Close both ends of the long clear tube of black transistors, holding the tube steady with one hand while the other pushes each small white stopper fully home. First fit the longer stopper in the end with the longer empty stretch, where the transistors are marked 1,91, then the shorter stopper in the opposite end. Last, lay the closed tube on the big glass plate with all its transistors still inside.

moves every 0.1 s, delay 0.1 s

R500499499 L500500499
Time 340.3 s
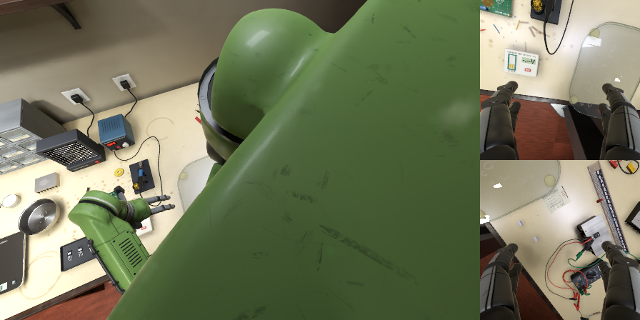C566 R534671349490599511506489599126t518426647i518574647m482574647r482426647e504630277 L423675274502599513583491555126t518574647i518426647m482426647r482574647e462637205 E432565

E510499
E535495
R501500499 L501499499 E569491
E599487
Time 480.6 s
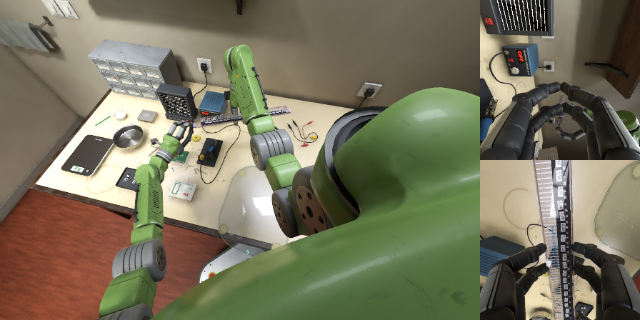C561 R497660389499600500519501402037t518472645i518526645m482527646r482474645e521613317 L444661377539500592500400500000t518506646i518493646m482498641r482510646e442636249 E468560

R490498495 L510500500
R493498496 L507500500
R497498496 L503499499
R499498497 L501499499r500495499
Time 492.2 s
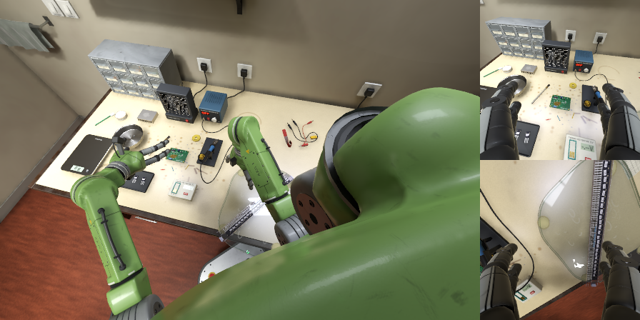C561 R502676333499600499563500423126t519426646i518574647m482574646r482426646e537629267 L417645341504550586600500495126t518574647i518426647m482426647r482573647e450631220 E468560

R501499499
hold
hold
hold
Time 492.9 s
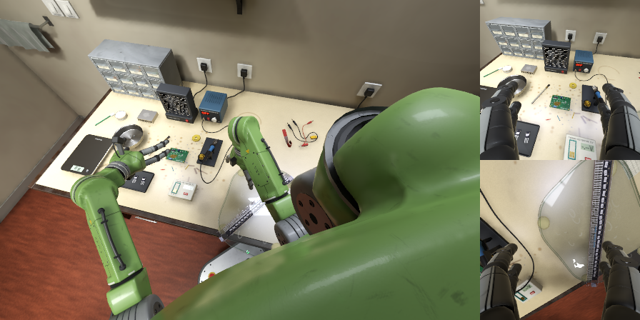C561 R502676334499600499563500423126t519426646i518574647m482574646r482426646e537629267 L417645341504550586600500495126t518574647i518426647m482426647r482573647e450631220 E468560

done
